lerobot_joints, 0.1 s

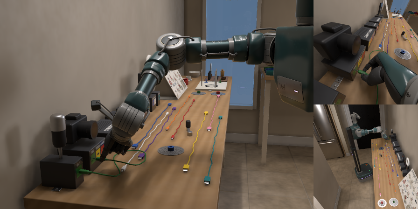R joints 91 14 -122 77 -114 95 7, 632 -139 53, 51 -16 -85, -31 -95 0, 0, tips 15 35 124, 16 56 126, 7 45 63, -10 43 56, -22 42 51. Torso joints 735. Base. Camera 578 882 454, -11 -97 -23, -99 12 -2
{"j1.pos": 91.0, "j2.pos": 14.3, "j3.pos": -121.8, "j4.pos": 76.9, "j5.pos": -114.1, "j6.pos": 94.9, "j7.pos": 6.8, "grip.pos": 0, "thumb_x.pos": 14.6, "thumb_y.pos": 35.1, "thumb_z.pos": 123.8, "index_x.pos": 15.9, "index_y.pos": 56.1, "index_z.pos": 125.8, "middle_x.pos": 6.6, "middle_y.pos": 44.7, "middle_z.pos": 62.8, "ring_x.pos": -10.1, "ring_y.pos": 43.2, "ring_z.pos": 55.7, "little_x.pos": -21.8, "little_y.pos": 41.8, "little_z.pos": 50.9, "t1.pos": 734.9, "forward.pos": 0.0, "left.pos": 0.0, "turn_left.pos": 0.0}

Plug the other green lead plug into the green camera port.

{"j1.pos": 90.5, "j2.pos": 13.4, "j3.pos": -121.4, "j4.pos": 74.2, "j5.pos": -113.4, "j6.pos": 95.1, "j7.pos": 6.1, "grip.pos": 0, "thumb_x.pos": 18.6, "thumb_y.pos": 58.8, "thumb_z.pos": 113.9, "index_x.pos": 20.9, "index_y.pos": 31.6, "index_z.pos": 114.4, "middle_x.pos": 6.6, "middle_y.pos": 44.7, "middle_z.pos": 62.7, "ring_x.pos": -10.2, "ring_y.pos": 43.5, "ring_z.pos": 55.4, "little_x.pos": -21.2, "little_y.pos": 41.0, "little_z.pos": 50.9, "t1.pos": 734.9, "forward.pos": 0.1, "left.pos": 0.1, "turn_left.pos": 0.0}
